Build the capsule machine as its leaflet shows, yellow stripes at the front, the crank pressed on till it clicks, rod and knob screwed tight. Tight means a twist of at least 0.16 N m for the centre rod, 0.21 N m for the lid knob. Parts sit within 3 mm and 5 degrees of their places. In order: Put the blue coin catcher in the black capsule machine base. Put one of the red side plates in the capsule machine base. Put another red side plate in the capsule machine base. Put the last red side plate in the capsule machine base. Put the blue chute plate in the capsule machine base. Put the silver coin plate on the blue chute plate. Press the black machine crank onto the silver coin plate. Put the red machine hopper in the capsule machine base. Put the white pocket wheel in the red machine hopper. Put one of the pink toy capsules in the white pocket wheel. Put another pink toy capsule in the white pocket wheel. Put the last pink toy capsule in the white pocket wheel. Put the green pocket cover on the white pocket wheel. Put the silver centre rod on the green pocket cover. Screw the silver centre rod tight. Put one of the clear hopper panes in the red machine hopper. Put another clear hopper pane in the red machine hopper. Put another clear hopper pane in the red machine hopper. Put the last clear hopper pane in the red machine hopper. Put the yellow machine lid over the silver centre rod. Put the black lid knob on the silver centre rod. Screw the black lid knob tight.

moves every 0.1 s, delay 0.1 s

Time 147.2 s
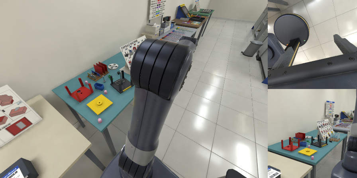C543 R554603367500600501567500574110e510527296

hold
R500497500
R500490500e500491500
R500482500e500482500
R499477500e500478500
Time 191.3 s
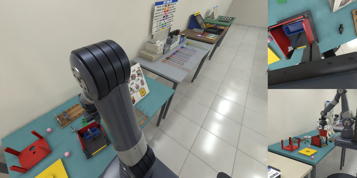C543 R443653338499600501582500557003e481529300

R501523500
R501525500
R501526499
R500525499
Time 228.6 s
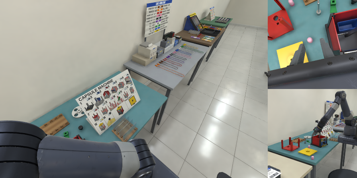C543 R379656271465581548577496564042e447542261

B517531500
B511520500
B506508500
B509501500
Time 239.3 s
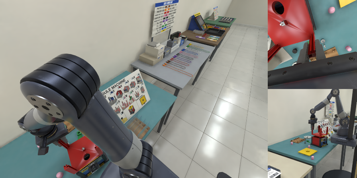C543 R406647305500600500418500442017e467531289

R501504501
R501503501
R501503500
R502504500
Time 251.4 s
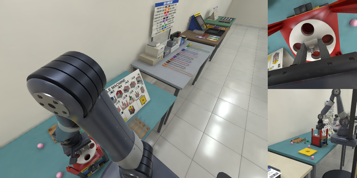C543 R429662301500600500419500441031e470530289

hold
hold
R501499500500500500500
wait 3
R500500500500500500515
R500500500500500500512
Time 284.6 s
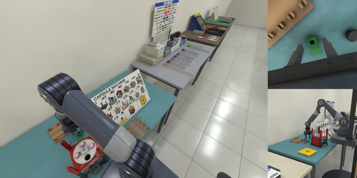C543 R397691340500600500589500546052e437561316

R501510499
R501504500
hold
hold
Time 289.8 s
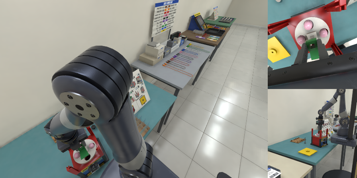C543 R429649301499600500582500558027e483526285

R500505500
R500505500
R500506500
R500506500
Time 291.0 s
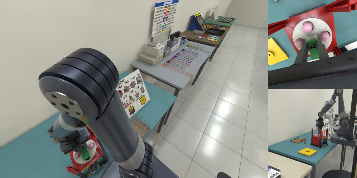C543 R429655301499600500581500558027e477528287

R500506500
R500505500
R500505500
hold
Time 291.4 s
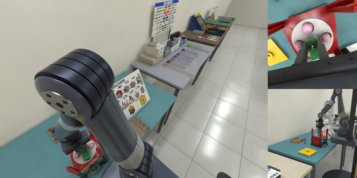C543 R429658301499600500581501558027e474529288

R500502500500500500500
hold
hold
R500500500500500500500
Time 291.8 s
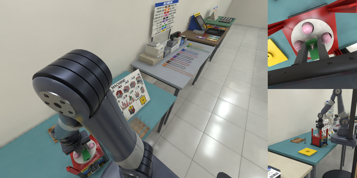C543 R429659301499600500581501558027e473529288

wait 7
R500500500500500500514
R500500500500500500512
hold
hold
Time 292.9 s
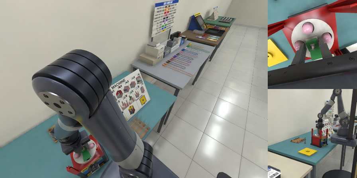C543 R429659301500600500581500558037e473529288

R501498501
R501491501
R500481501500499501500
R497469507500495501500
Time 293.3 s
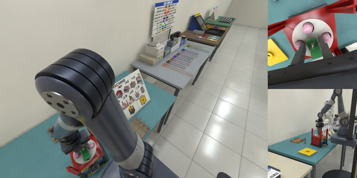C543 R429656301500600500581500559039e475529288

R494461515500491500500
R489459523500486500500
R485463529500481500513
R479482534500475499500
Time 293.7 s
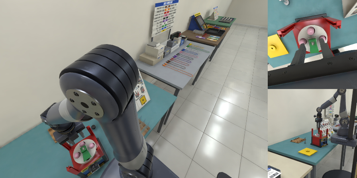C543 R426641307498600500572501569039e485526286

R472502537500470499500
R465517532500467499500
R461524522501466500500
R459530510501467501500
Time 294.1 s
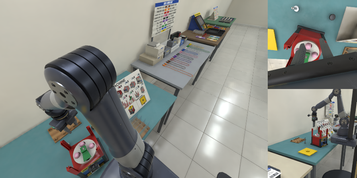C543 R414640322500600499537501593039e474529293

R459533500500470501500
R461535494500474500500
R463537490501476500500
R469537489501481501500
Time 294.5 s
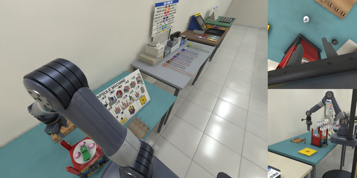C543 R394656323501600500488501599052e455539299

R476536489500485501500
R483528492500490501500
R490518495500494501500
R496509497500497501500
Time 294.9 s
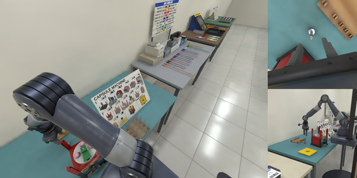C543 R385669320500600500469500595052e442549300

hold
R501500500
R501499500500500500500
hold
R501500500
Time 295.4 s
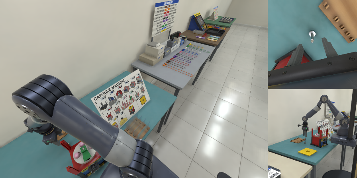C543 R384671319500600500466500594052e440551300

R502507500500497500500
R503514500500494500500
R503516500500495500500
R502514501500497500500
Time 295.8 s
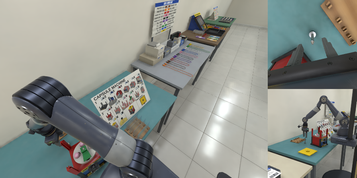C543 R384675319500600500461500592052e438553301

R502514501
R501513500
R501513500
R501513500
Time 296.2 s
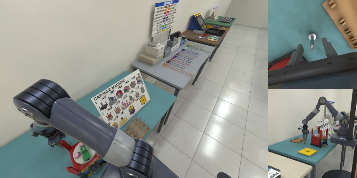C543 R384682319500600500460500591052e435556302

R501514500
R501514500
R501513500
R501513500
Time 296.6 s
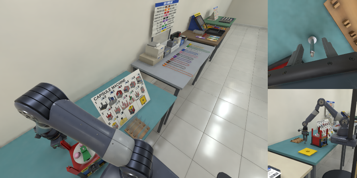C543 R384688319500600500460500591052e432560303

R501513500
R501512500
R501510500
R501508500
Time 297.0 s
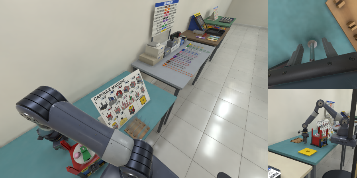C543 R384694319500600500460500591052e429564304

R501504500
hold
R501499500500500500465
hold
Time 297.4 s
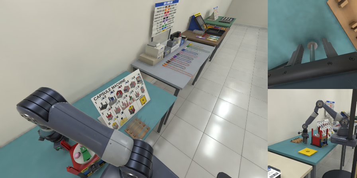C543 R384696319500600500460500592051e428566304

hold
hold
hold
hold
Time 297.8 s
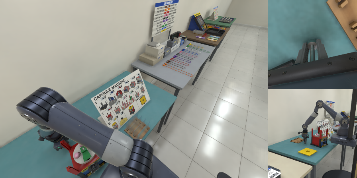C543 R384696319500600500460500591024e428566304

hold
R501499500500500500492
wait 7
R502499500
hold
hold
hold
R501490500
R501481500
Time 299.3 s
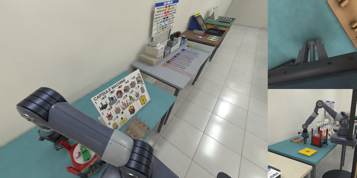C543 R385696319501600500460500591023e428566304

R503475501500499501500
R505471501500497500500
R507462502500494500500
R509454503500492500500
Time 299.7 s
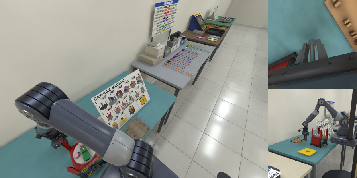C543 R385686319500600500458500591023e433559303

R511450504499491500500
R513450505499489500500
R520454507500482500500
R527461509500473500500
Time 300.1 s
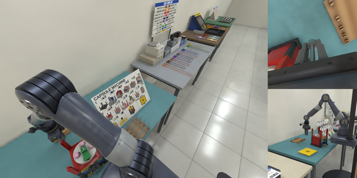C543 R389668321499600500447500585023e446546300

R534469509500465499500
R538474508500459499500
R539475503500455500500
R537476496500454500500
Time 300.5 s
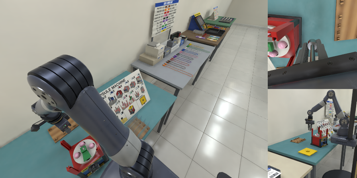C543 R403650324500600500411500546023e461535298

R535476488500452500500
R532478480500452500500
R529488472500452500500
R526501466500453500500
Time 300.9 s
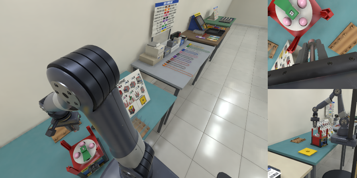C543 R418640319499600500403499476023e478528291

R521513466500458500500
R516519470500465500500
R511517478499475500500
R507511486499484500500
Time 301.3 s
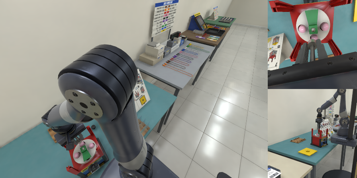C543 R427644305499600500436500423023e485526285

R504505493
R502501498500498500500
hold
hold
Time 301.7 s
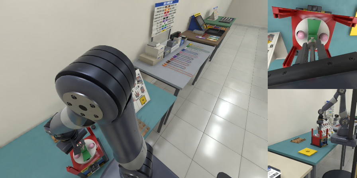C543 R429647301499600500449499414023e485526285

hold
hold
R500500500
hold
R500500501
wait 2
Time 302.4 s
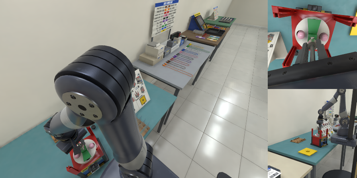C543 R429648301499600500449499414023e484526285

R501500500
R501502500500503500500
R501504500500505500500
R501505500500506500500
R501505500500505501500
